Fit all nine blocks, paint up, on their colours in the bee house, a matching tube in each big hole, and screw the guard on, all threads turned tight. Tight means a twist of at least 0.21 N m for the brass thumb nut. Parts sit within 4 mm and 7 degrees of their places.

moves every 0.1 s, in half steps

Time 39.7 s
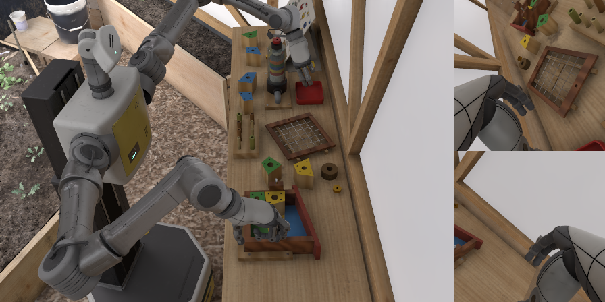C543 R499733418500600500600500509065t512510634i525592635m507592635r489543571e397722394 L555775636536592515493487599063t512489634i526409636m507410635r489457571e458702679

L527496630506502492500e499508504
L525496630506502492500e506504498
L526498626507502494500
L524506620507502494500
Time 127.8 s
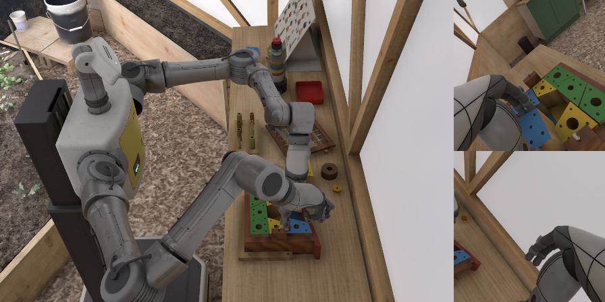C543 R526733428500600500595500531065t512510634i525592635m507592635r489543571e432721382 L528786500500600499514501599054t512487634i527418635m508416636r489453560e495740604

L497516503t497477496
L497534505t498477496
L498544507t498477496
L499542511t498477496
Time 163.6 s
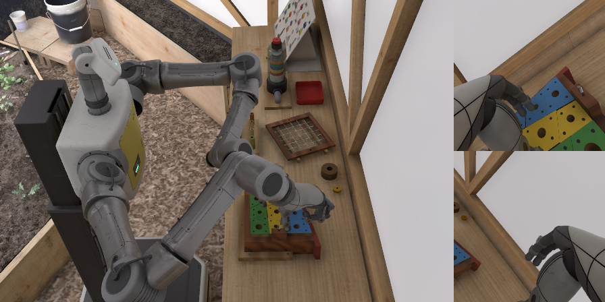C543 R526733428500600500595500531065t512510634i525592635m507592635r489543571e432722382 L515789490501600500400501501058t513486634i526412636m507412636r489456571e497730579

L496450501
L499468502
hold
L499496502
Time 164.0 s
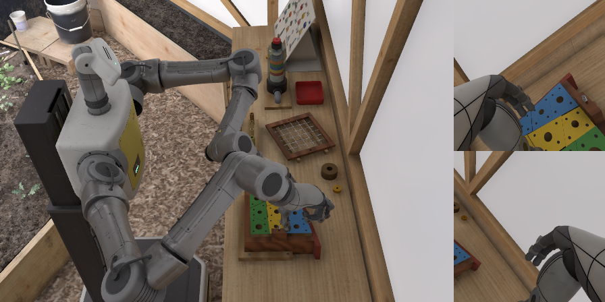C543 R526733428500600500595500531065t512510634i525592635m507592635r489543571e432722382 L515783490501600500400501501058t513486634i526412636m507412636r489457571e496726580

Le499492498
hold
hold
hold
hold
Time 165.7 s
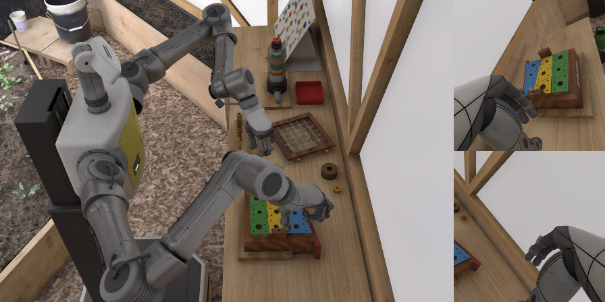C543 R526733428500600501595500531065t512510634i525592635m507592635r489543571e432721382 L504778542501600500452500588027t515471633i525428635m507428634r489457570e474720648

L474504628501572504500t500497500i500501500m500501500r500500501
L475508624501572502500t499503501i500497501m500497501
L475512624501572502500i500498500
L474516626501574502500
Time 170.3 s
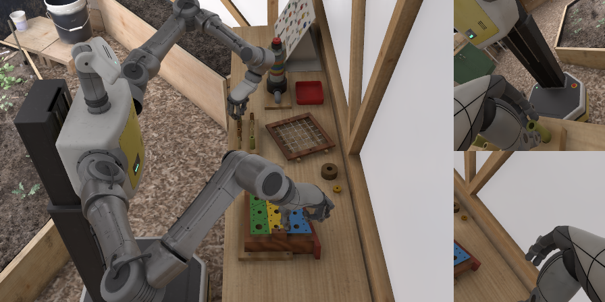C543 R526733428500600500595500531065t512510634i525592635m507592635r489543571e432722382 L489798610500600500578500562013t516464634i526434635m507437635r489457569e445723672

L498452501t500493498m500505498r500500497
L498424499t500493498i499505499r500500497e493468498
L497406497t500493498r500500497e493462496
L499400488500502500500t501491498m499506498r500499497e502466491
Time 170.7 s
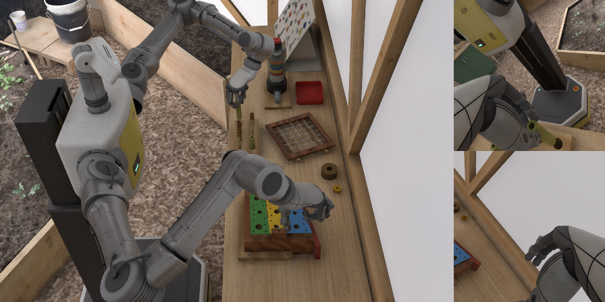C543 R526733429500600500595500531065t512510634i525592635m507592635r489543571e432722382 L489781610500600500578500562012t516465634i525435636m507437635r489456565e443717672

L503404474500504500500t501490497i499505498r500499497e515472485
L510422447500508500500t501489497r500499497
L517446420501512498500t501489497r500499497
L522466396501514496500t501489497
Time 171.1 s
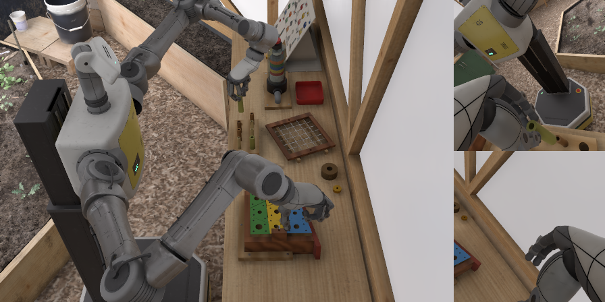C543 R526733429500600500595500531065t512510634i525592635m507592635r489543571e432722382 L492767597502600501582498557012t516465634i525435635m506438635r489455562e449713667

L524476379501516496500t501489497r500499498
L524482373501518496500t501489497m500506497r500499499e598498420
L524482373501518496500t501489497r500499499e596496408
L524482374501518496500t500489497e588494402
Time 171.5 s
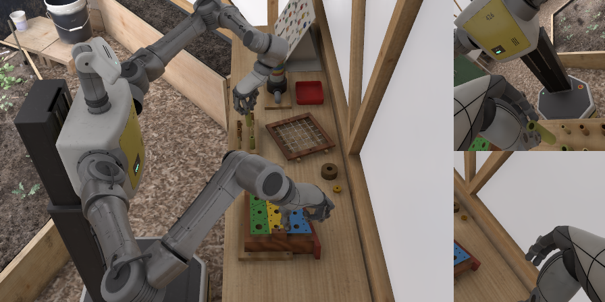C543 R526733428500600500595500531065t512510634i525592635m507592635r489543571e432722382 L497764574504600502588495548012t516465634i525435635m507438635r489454560e468712651

L524482374498518494500t500489497e582496395
L524482374498518494500t500489497e576496387
L524482374500518494500t500489497e568498381
L524484374500518494500t500489497e559494373
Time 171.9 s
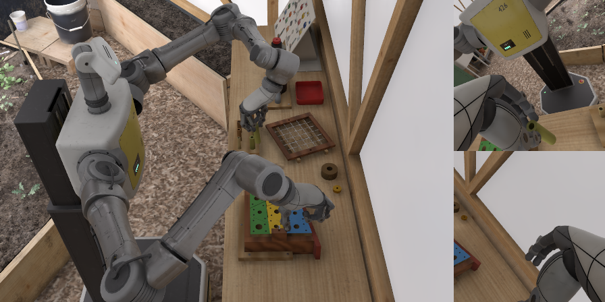C543 R526733428500600500595500531065t512510634i525592635m507592635r489543571e432722382 L503760545508600502594492534012t516465634i525435635m507438635r489454560e484710628

L524482374500518494500t500489497e549494367
L524482374500518494500t500489497e539494362
L523484377500518494500t500489497e528494359
L524492387500516494500t500489497e518498366
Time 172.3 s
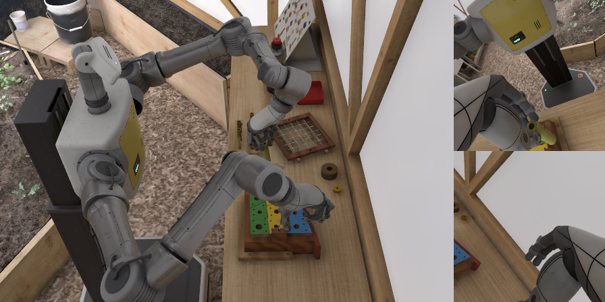C543 R526733428500600500595500531065t512510634i525592635m507592635r489543571e432721382 L509756518511599502597489521012t516465634i525435635m507438635r489454560e492708600

L519504401501514496500t500489497e509508379
L515528427501510496500t500489497e507520407
L510552454501506496500t500489497e506532440
L507560479499504496500t500489497e506534471
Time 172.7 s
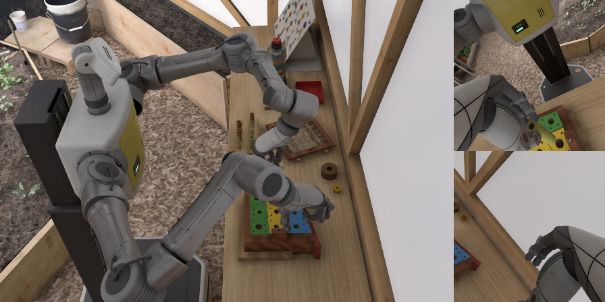C543 R526733428500600500595500531065t512510634i525592635m507592635r489543571e432722382 L512763504513599503598487515012t516465634i525435635m507438635r489454560e494711581

L503556495t500489497
L499550502t500489497
L497546503t500489497
L497542503t500489497
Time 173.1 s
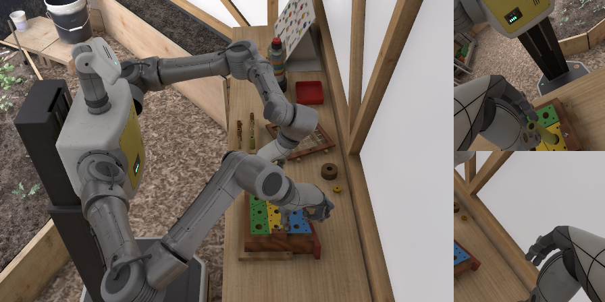C543 R526733428500600500595500531065t512510634i525592635m507592635r489543571e432722382 L513774503514599502598486514012t516465634i525435635m507438635r489454560e495718581

L499536502t500489497
L499522502t500489497
Lt500489497
Lt499489497
Lt499489497
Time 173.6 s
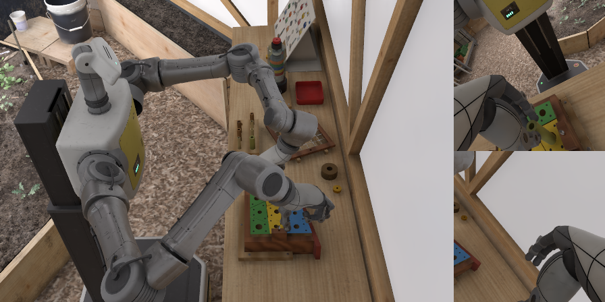C543 R526733428500600500595500531065t512510634i525592635m507592635r489543571e432722382 L513778503514599502598486514012t516465634i525435635m507438635r489454560e496721581

Lt499489497
Lt499489497
L497498505t499489497i500504499
L497496505t499489497
Lt499489497
Lt499490497
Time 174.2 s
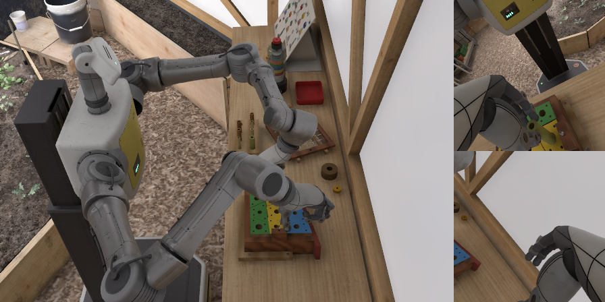C543 R526733428500600500595500531065t512510634i525592635m507592635r489543571e432722382 L513778504514599502598486514012t516465634i526435635m507438635r489454560e496721581

Lt499490497
Lt499490497
L497502503501500502500t499490497
L496506501499500504500t499490497
L496508501t499490497
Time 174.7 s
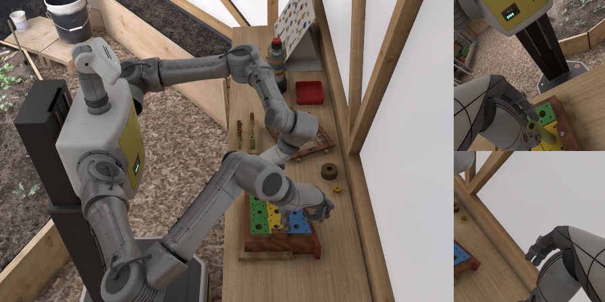C543 R526733428500600500595500531065t512510634i525592635m507592635r489543571e432722382 L512779504512599502598488514012t516465634i526435635m507438635r489454560e496722581

L496506501t499490497
L496506501t499490497
L496506501t499490497
L497506503t499490497
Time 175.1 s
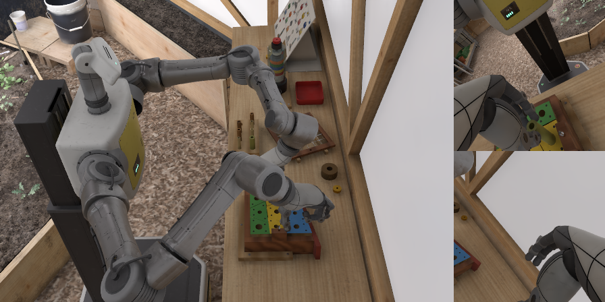C543 R526733428500600500595500531065t512510634i525592635m507592635r489543571e432722382 L512781503512599502598488514012t516465634i526435635m507438635r489454560e496723581

Lt499490497
Lt499490497
Lt499490497
Lt499490497
L502500501499498504500t499492498m500505498
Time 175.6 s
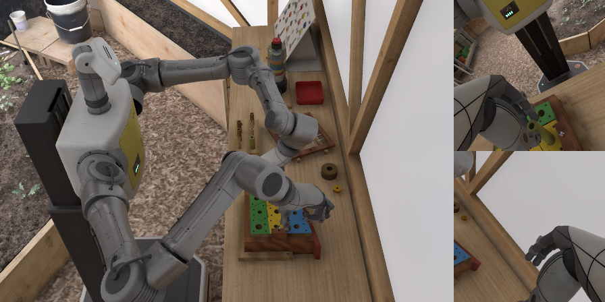C543 R526733428500600500595500531065t512510634i525592635m507592635r489543571e432722382 L512781504512599502598488515012t516465634i526435635m507438635r489454560e496723581

L509504504498498513500t499493498i499503499m500504498e499512484
L512514505497500520500t499494498r500500501
L512522505497500518500t498495498i499502499m500503498
L509530504498500513500t498495499m500503499r500501502
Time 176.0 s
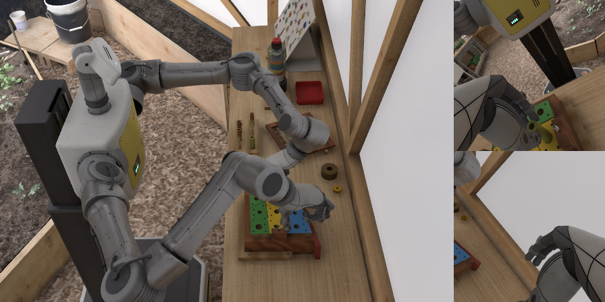C543 R526733428500600500595500531065t512510634i525592635m507592635r489543571e432722382 L514785504499600500599501515013t516466634i525435635m507438635r489454561e496727578

L503538503t499495499i500501500r500501502
L499540502t498495499r500501502
L497538503t499496499r500501502
L497526503t498496499
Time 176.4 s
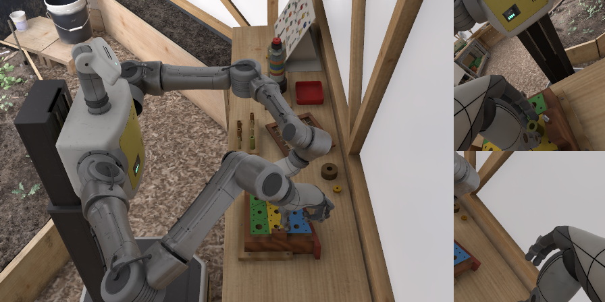C543 R526733428500600500595500531065t512510634i525592635m507592635r489543571e432722382 L515793504498600500599502515013t516466634i526435636m507438635r489455563e496733577

Lt499496499m500503499
Lt499496499r500500501
L499498502t499496499
Lt499496499
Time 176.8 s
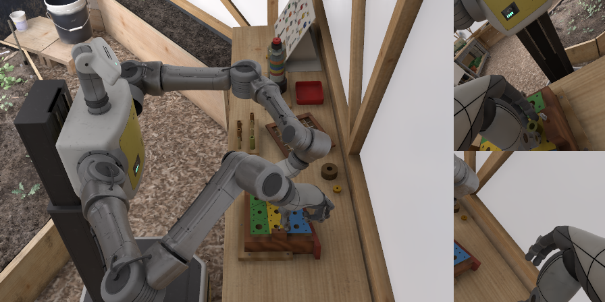C543 R526733428500600500595500531065t512510634i525592635m507592635r489543571e432722382 L515794504498600500599502515013t516466634i526435636m507438635r489455564e496734577

Lt499498499i500501499m500501499
L499500502t500501500i500501500m500501500
Li500499500m500499500
L497502503t500501500
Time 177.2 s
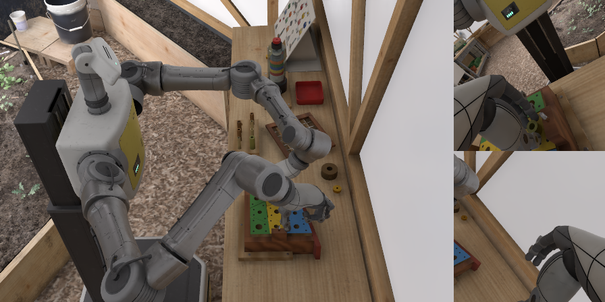C543 R526733428500600500595500531065t512510634i525592635m507592635r489543571e432722382 L515794504498600500599502515015t516467634i526434636m507437636r489455565e496735577

L497488503t500501500i500498500m500499500e502492491
L497466503t500501500i500498500m500498500e498476494
L497438505t499504500i500495500m500494500e498464499
L495420512500496500500t499507500i500492500m500489500r500501503e500458506
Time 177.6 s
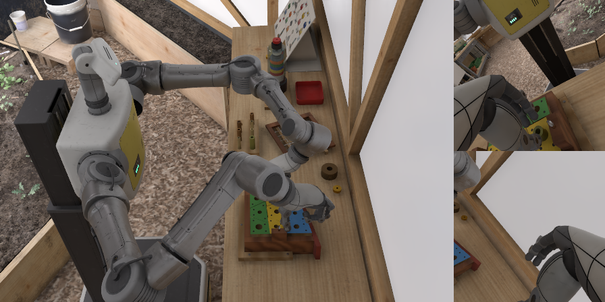C543 R526733428500600500595500531065t512510634i525592635m507592635r489543571e432722382 L515788504498600500599502515019t515469634i526432635m507434636r489455565e496730578

L493422525500492500500r500501505
L488444545500486500500t500502500m500495500r500501505
L485474571500478500500
L480500597500472500500r500500502e493494621
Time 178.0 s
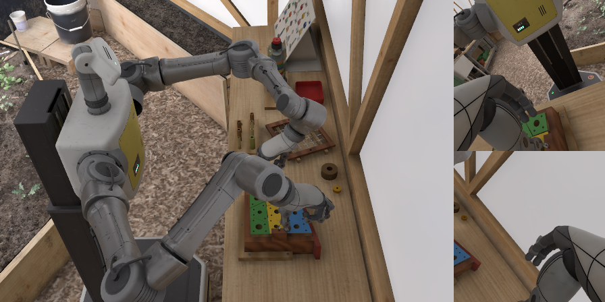C543 R526733428500600501595500531065t512510634i525592635m507592635r489543571e432722382 L512776515499600500596501527032t515473634i526425636m507425636r489457570e496723590

L477518615501466502500e483502638
L473524624501462502500e471506646
L472528627500462500500e458506645
L472526627500462500500e445502641
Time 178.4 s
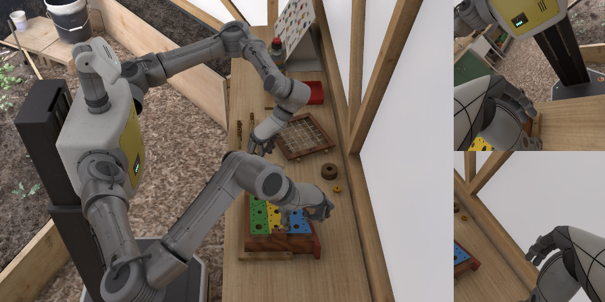C543 R526733428500600501595500531065t512510634i525592635m507592635r489543571e432721382 L507782540500600500586501552032t515473634i526425636m507425636r489456571e490723621

L474526626500462500500e436502631
L474526626500462500500e425500623
L473524618500464500500e421498610
L476522607501468502500e423498593
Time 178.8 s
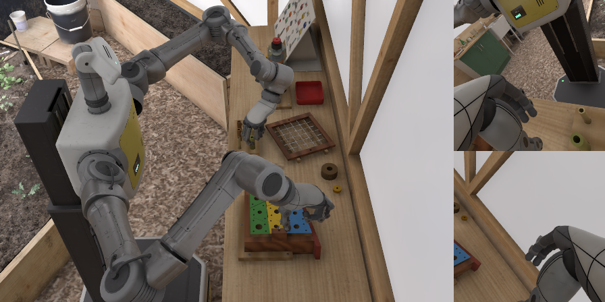C543 R526733428500600501595500531065t512510634i525592635m507592635r489543571e432722382 L502787565500600499569500573032t515473634i526425636m507425636r489456571e474722648

L481516585502474501500
L486512560502482499500
L491506534500490500500
L496502514500496500500
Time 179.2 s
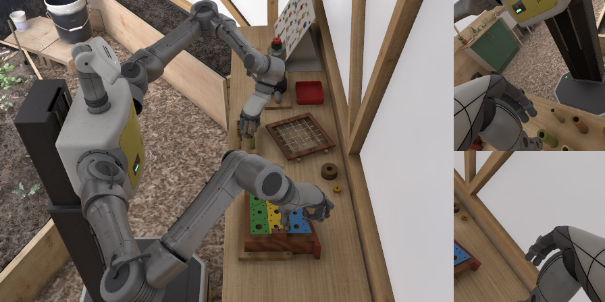C543 R526733428500600500595500531065t512510634i525592635m507592635r489543571e432722382 L499789576500600499560500580032t515473634i526425636m507425636r489456571e463722659

hold
hold
hold
hold
L501518502
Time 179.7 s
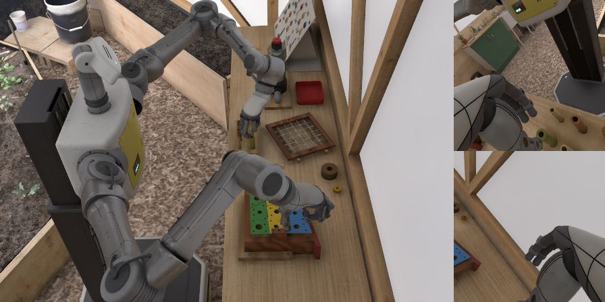C543 R526733428500600500595500531065t512510634i525592635m507592635r489543571e432722382 L500789576500600500560500580032t515473634i526425636m507425636r489456571e463722659

L501538502
L501544502
L498534501
L498518501
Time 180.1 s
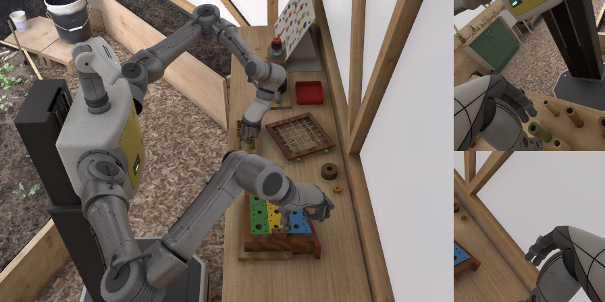C543 R526733428500600500595500531065t512510634i525592635m507592635r489543571e432722382 L500797576500600500560500580032t515473634i526425636m507425636r489456571e464726659

L498506501
hold
hold
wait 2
Lt501496500i500504500m500504500
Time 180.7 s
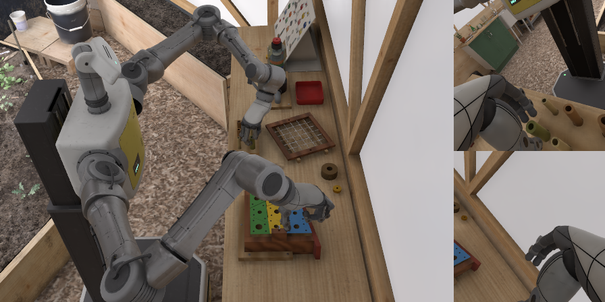C543 R526733428500600500595500531065t512510634i525592635m507592635r489543571e432722382 L500798576500600500560500580032t515473634i526425636m507425636r489456571e464727659

Lt501495500i500506500m500506500
Lt501495500
Lt501496500i500506500m500506500
Lt501496500i500506500m500506500
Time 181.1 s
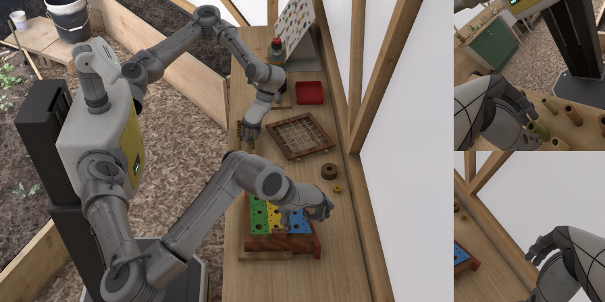C543 R526733428500600500595500531065t512510634i525592635m507592635r489543571e432722382 L500798576500600500560500580018t516467634i526433636m507433636r489456571e464727659

Lt501496500i500506500m500506500
Lt501496500i499506500m500506500
Lt500499499i499502499m500502499
Lt501494498i499503499m499503498r500500499
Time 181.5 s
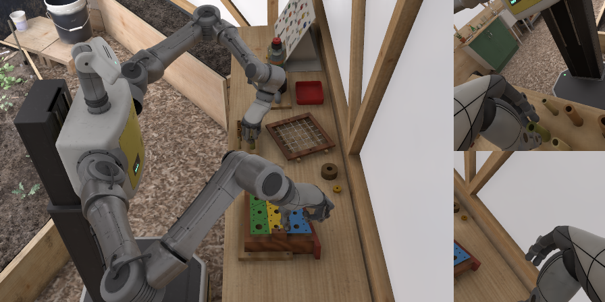C543 R526733428500600500595500531065t512510634i525592635m507592635r489543571e432722382 L500798576500600500560500580014t516467635i526437636m507436636r489456571e464726659

Lt501488496i499504498m499504497r500500497
Lt501487496i499505498m499505497
Lt501488497m500505498r500500497
L496486501t501489497r500500497
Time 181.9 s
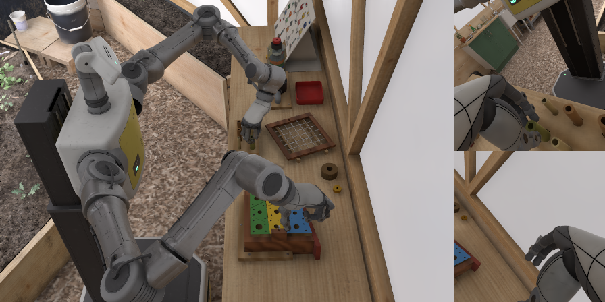C543 R526733428500600500595500531065t512510634i525592635m507592635r489543571e432722382 L500798576500600500560500580012t516465634i526436635m507437635r489456567e464727659

L498466499t500489497i499506498r500500497e501478496
L497456488t500490497r500499497e504476493
L497458468t500490497r500499497
L497464440502500499500t500490497r500499497
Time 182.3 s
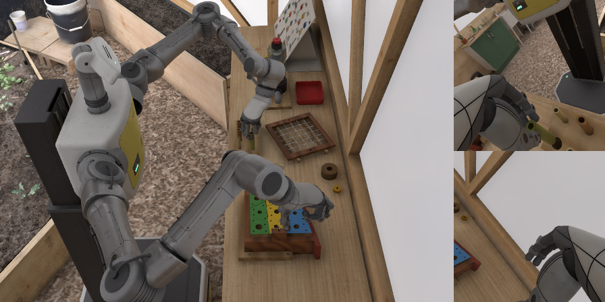C543 R525733428500600500595500531065t512510634i525592635m507592635r489543571e432722382 L500790572500600500560500580012t516465634i526436635m507436635r489455563e465723658

L498466413504500499500t500489497r500499497
L496464393503500497500t500489497e558482433
L496462383503500497500t500490497r500499498e562478420
L494462379503500497500t500490497r500499499e562482412
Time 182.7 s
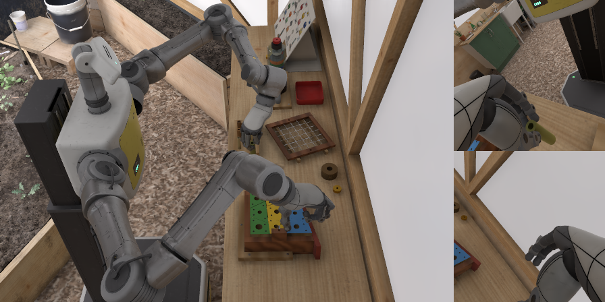C543 R526733428500600500595500531065t512510634i525592635m507592635r489543571e432722382 L500783550502600504560496580012t516465634i526436635m507436635r489454560e476719645

L494466377503500495500t500490497e558486406
L494470377t500490497e554482397
L496474376501500496500t500490497e548482393
L496476376501500498500t500490497e542484386
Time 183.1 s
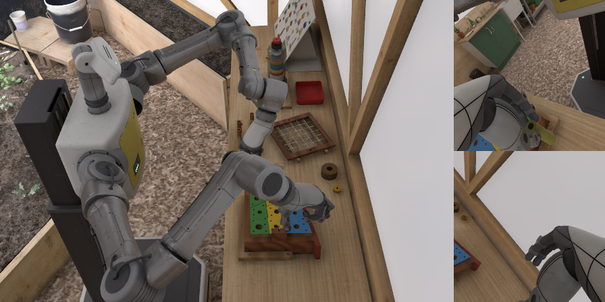C543 R526733428500600500595500531065t512510634i525592635m507592635r489543571e432722382 L499777524504600506560492580012t516465634i526436635m507436635r489454560e487715624

L495478374503500495500t499490497e536486379
L495482374t499490497e529490377
L495486374501500496500t499490497e521492376
L496490376503498495500t499490497e512496374
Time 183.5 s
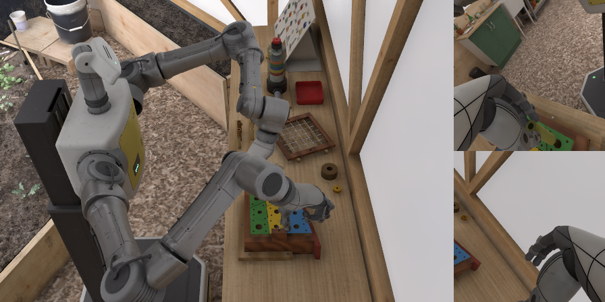C543 R526733428500600500595500531065t512510634i525592635m507592635r489543571e432721382 L499774497506599509560489580012t516465634i526436635m507436635r489454560e493711598

L496492378t499490497e505500372
L496496391501500496500t499490497e499506386
L496502414t499490497e494508408
L497514445499500498500t499490497
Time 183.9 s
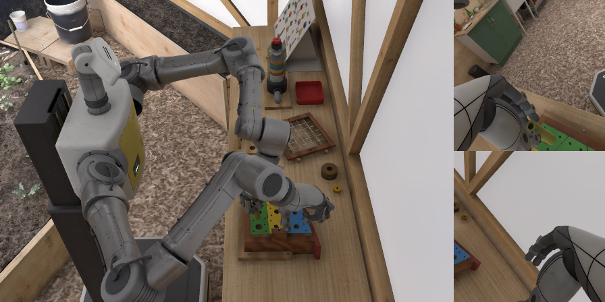C543 R526733428500600500595500531065t512510634i525592635m507592635r489543571e432722382 L498774476507599512559486579012t516465634i526436635m507436635r489454560e493711575

L499526473t499490497
L500526492t499490497
Lt499490497
L499502502499500498500t499490497
